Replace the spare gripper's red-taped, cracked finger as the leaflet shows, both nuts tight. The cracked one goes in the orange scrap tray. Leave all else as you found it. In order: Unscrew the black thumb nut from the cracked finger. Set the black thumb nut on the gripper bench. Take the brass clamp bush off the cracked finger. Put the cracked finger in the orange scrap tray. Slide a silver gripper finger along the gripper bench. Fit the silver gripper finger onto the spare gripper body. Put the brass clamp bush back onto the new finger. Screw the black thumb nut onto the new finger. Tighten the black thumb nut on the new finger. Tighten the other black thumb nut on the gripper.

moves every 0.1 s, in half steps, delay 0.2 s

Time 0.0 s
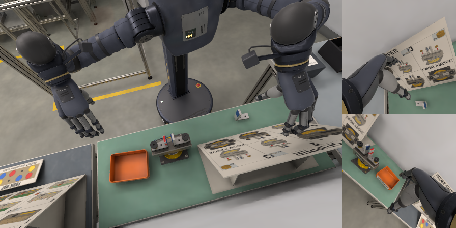C563 R429609303500600500544500410096t515488623i521606624m504606625r487607622l472604602e382614370 L562603299500600500456500590096t515512623i521394624m504394625r487393622l472396602e601586378

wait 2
Ri501500500r500489501l500498501
Ri502500500m501500500r500458494l502476507
Ri502500500m502500500r502437467l506446496
Rm502500500r503451448l507440468
Rl505463455
Rl501490466
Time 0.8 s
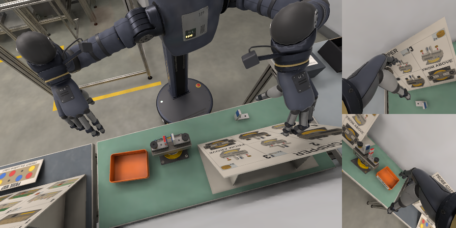C563 R429609303500600500544500410096t515488623i523605624m505606625r489549601l476561605e382614370 L562603299500600500456500590096t515512623i521394624m504394625r487393622l472396602e601586378

Rl500500486
Rt500501500i500498501m500499500r500501495l500501494
R514504496500508500500t500509501i500488501m500491500 L508500512
R533512489500522500500t500511501i500486501m500488500 L520500528e532498520
R549516483500534500500t500514501i501489500m500488500r500500499 L533500541e548490534
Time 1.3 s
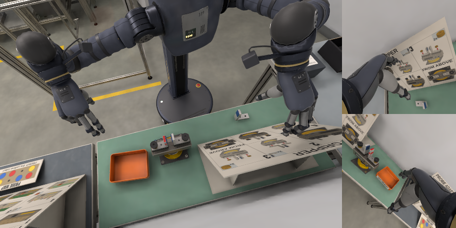C563 R429609303500600500544500410096t515488623i523605624m506606625r490540569l478538562e382614370 L562603299500600500456500590096t515512623i521394624m504394625r487393622l472396602e601586378

R555516482500536500500t500512500i501490500m500488500 L540498548e551490539
R556516481498536501500t500512500i500489500m500488500 L539500546e547498537
R554518480500536500500t500513500i500489500m500488500 L532500539
R552520481500536500500t500512500i500489500m500488500 L519500526
R552520481500536500500t500510500i500495500m500488500
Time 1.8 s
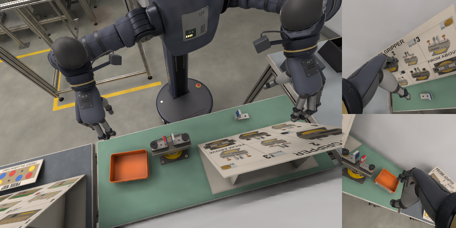C563 R442613298500600500514500401059t515509624i524582626m506585625r490540566l479539560e383607365 L571603310500600500456500590096t515512623i521394624m504394625r487393622l472396602e612585385

R554518480499536498500t500502500i500494500m500495500
R554518480499536498500t500502500m500496500
R552518481500538500500t500499500i500499500m500499500
R552518481500538500500t500505499i500497499m500496499r500500499l500500499
R555518482500536500500t500503500i500499500m500499500r500499500l501500500
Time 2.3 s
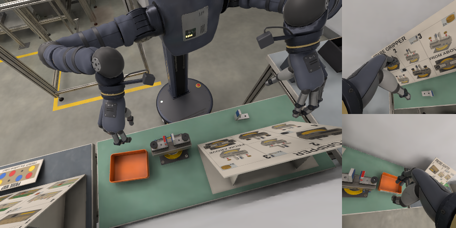C563 R456618293500600500481500402038t515519624i524572626m506572625r490540566l479539560e390592354 L572603312500600500456500590096t515512623i521394624m504394625r487393622l472396602e614585388

R555518482500536500500t500506499i500496499m500497499r500500499l500500499
R552516481500536500500t501512498i499494499m500495499r500500497l500501498e571438455
R548516482500534500500t500499500i500501500m500501500r500500501l500500501e573438463
R535510487497524499500r500500501l500500501e553458476
R516504495r500500502
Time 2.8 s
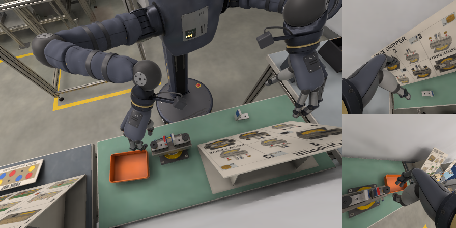C563 R470623288500600501450500414023t516529623i523567625m506567624r490540564l478539558e406576340 L572603312500600500456500590096t515512623i521394624m504394625r487393622l472396602e614585388

R503500501500502500500
hold
hold
R500512500
R498532501
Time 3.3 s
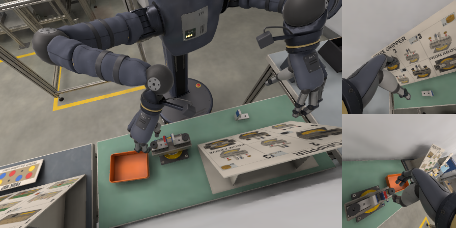C563 R474624287500600500443500418034t515522624i524571625m506571625r490540566l478539559e413570337 L572603312500600500456500590096t515512623i521394624m504394625r487393622l472396602e614585388

R498542501
R498538501
R500530500499500498500t500509500i500495500m500496500
R501526502t500510500
R501518502t500504500i500495500m500496500
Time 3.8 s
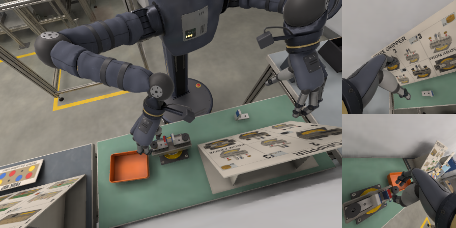C563 R473632287500600500443500418034t515522624i524571625m506571625r490540566l478539559e413572336 L572603312500600500456500590096t515512623i521394624m504394625r487393622l472396602e614585388

Rt500503500i500495500m500496500e503494501
R500500500500474500500t500498500i500495500m500499500
R498500501500434500500t500506498i499498499m500498499r500500499
R498500504500408500500t501514496i499495498m500495498r500500497l501500497
R498500504500398500500t501519494i499492497m500492497
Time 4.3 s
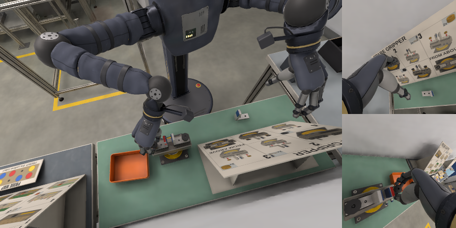C563 R474635287500600500455500411022t515529624i524564626m506566625r490540566l478539559e412573337 L572603312500600500456500590096t515512623i521394624m504394625r487393622l472396602e614585388

R498500501500400500500r500500497
R498500501499404498500i498490497m500491497r500500497l501501497
R497498499499406498500r500500497
R497498499499410498500r500500497l500500498
R497498499499420498500r500500497l500500498
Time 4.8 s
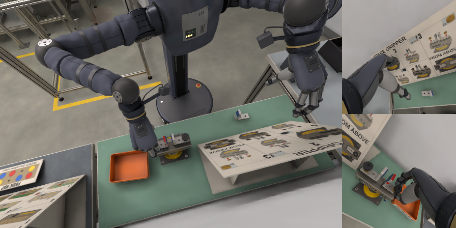C563 R473635287500600500541500409018t516532623i524564625m506566625r490540562l479540555e394587349 L572603312500600500456500590096t515512623i521394624m504394625r487393622l472396602e614585388

R499498498499450498500
hold
Ri499492498r499501498l500501498
R500498500500500500500
Rt499515495i499493498m500493497
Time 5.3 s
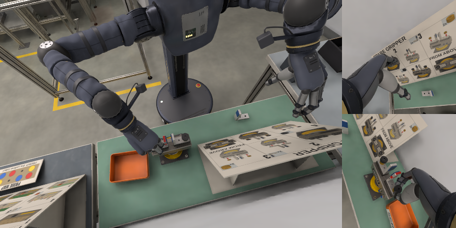C563 R473635287500600500578499437018t516531624i523564625m506565625r491540558l479540553e392590352 L572603312500600500456500590096t515512623i521394624m504394625r487393622l472396602e614585388

Rt499512496i499494498m500494498r500501500
R500498500500506500500t500504499i500498499m500498499r500500501
R500498500500516500500t500499500i500501500m500501500l500500501
R500500500501540502500t500498500i500502500m500502500
R502500499501562502500t500497500i500503500m500503500e504492495
R504500488500562500500t500496500i500504500m500504500
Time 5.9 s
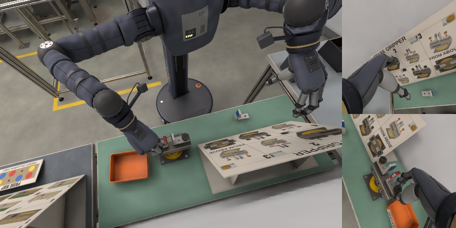C563 R473635287500600500574499433021t516530624i524565625m506566625r490541557l478541551e391590352 L572603312500600500456500590096t515512623i521394624m504394625r487393622l472396602e614585388

R507502477500550500500t500487500i500512500m500511500r500500502l500500502
R507502470500542500500t500484500i500514500m500513500r500498503l500500503
R507502470500538500500t500486500r500499505l500499504
R497502476500524500500t500492500i500505500r500500504l500500503
R487502480r500500503l500500502
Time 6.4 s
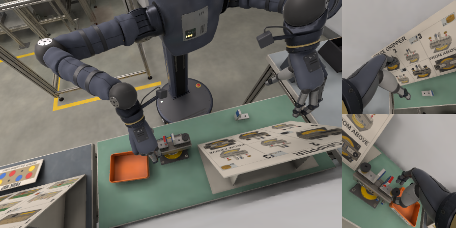C563 R474635284500600500538500408041t515518624i524574625m506575625r490540559l478541553e396585348 L572603312500600500456500590096t515512623i521394624m504394625r487393622l472396602e614586388

R486502478r500500502l500500502
R491500475t499506500r500500502
R504500473t499508500r500501502l501499502
R516500476t500511500
R524500482t502511500
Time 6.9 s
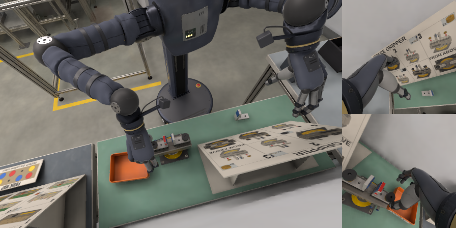C563 R472635277500600500525500403065t515502624i524582625m506582625r490539565l478540558e398582346 L572603312500600500456500590096t515512623i521394624m504394625r487393622l472396602e614586388

R529500493t505511500e518492484 L503500501
R530498507t508508501
R527500516t509503501
R518500524t508498501
R508500528t505495501
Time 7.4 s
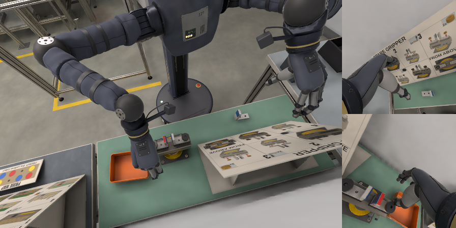C563 R476635274500600500525500403049t511518623i524582625m506582625r490540566l479539559e403579342 L572603312500600500456500590096t515512623i521394624m504394625r487393622l472396602e614585388

R496498527t501494500
R486500523t498493500
R479500516t496494500
R474500507t494493500
R472502497t491494500
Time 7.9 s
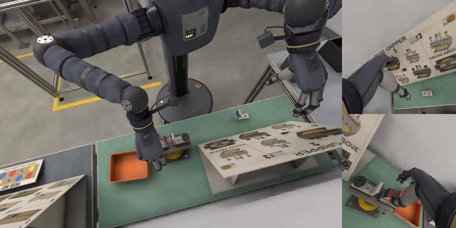C563 R478635280500600500525500403051t521516624i524582625m506582625r490540566l479539559e401580343 L572603312500600500456500590096t515512623i521394624m504394625r487393622l472396602e615585388

R471502485t488497500
R478502476t488501500
R491500470t490506500
R505500471t495508500
R515498479t502505500
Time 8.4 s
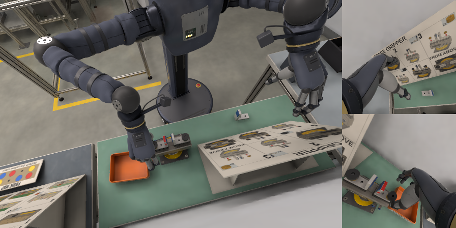C563 R472635279500600500524500403064t514503624i524582625m506582625r490540566l479539559e398583346 L572603313500600500456500590096t515512623i521394624m504394625r487393622l472396602e614585388

R521498489t505504500
R526498496t506503500
R527500504t508502500
R526500514t509499501
R518500524t509496501
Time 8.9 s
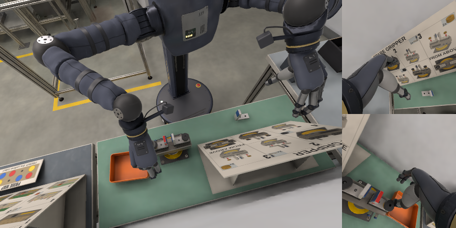C563 R475635273500600500525500403054t508513624i524582625m506582625r490540566l479539559e402579343 L572603312500600500456500590096t515512623i521394624m504394625r487393622l472396602e614585388

R508500531t507493501
R495502529t504492500
R486502526t500491500
R477502517t498493500
R474500507t496495500
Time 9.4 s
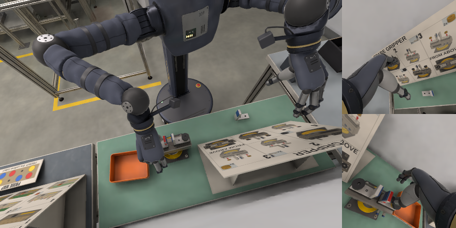C563 R479635278500600500525500403053t520514624i524582625m506582625r490540566l479539559e402578343 L572603312500600500456500590096t515512623i521394624m504394625r487393622l472396602e614585388

R473500496t494496500
R474500486t492499500
R482500479t491503500
R492500472t492507500e505506492
R503500472t494509500e513496487
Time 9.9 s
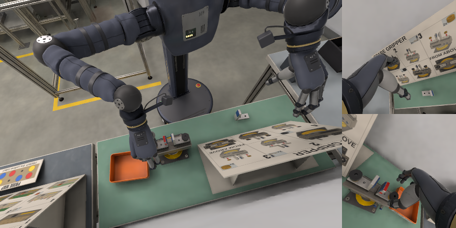C563 R473635280500600500525500403064t520503624i524582625m506582625r490540566l479539559e398582346 L572603313500600500456500590096t515512623i521394624m504394625r487393622l472396602e614585388

R514500474t498510500
R523498483t501510500
R527498494t504509500
R528498506t506507501
R524500516t508503501
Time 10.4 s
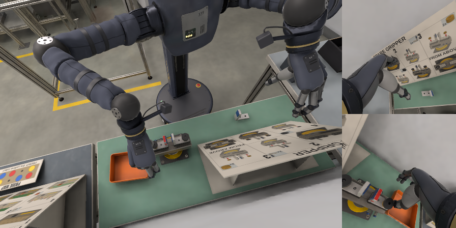C563 R474635274500600500525500403057t508510624i524582625m506582625r490540566l479539559e401580343 L572603312500600500456500590096t515512623i521394624m504394625r487393622l472396602e614585388

R517502523t509498501
R508502528t508494501
R497502528t505491501
R487502525t502490501
R479502518t499489500
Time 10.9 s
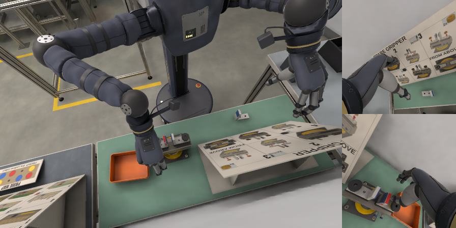C563 R479635277500600500525500403046t517521624i524582625m506582625r490540566l479539559e403578342 L572603312500600500456500590096t515512623i521394624m504394625r487393622l472396602e615585388

R473502510t496490500
R480502506t494492499
Rt491495499
Rt491500499
Rt492503500
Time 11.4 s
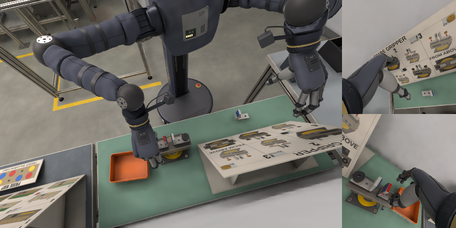C563 R475635281500600500525500403060t522507625i524582625m506582625r490540566l479539559e399581345 L572603312500600500456500590096t515512623i521394624m504394625r487393622l472396602e614585388

Rt496504500
Rt497505500
R494500494t499506500
R485500488t499507500
R484498482t500508500
